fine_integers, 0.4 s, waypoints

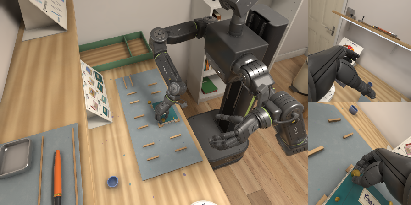R 466 119 46, -1 0 -100, 99 16 0, 13, tips 12 25 104, 20 51 105, 5 50 105, -9 36 47, -18 35 43. L 397 454 410, 72 -56 -41, -64 -76 -8, 81, tips 13 10 103, 18 -89 104, 3 -90 105, -11 -90 102, -24 -88 86. Base. Camera 637 735 946, -14 -63 -76, -95 30 -7
46648,11934,4563,-20319,-23884,24,1273,1215,2529,10432,1958,5126,10516,465,4999,10462,-881,3560,4713,-1831,3532,4304,39681,45441,41038,22432,-8840,14906,8060,1269,1033,10331,1773,-8902,10426,333,-8952,10525,-1053,-9009,10210,-2366,-8789,8573,0,0,0

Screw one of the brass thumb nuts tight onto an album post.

46503,11943,4606,-26631,-16805,-91,35,1550,3926,10021,1830,4265,10247,457,4554,10276,-851,3541,4729,-1791,3512,4319,39689,45499,41006,22417,-8830,14909,8060,1261,1028,10332,1775,-8898,10428,332,-8947,10526,-1057,-9014,10208,-2366,-8786,8575,-6,-4,-3
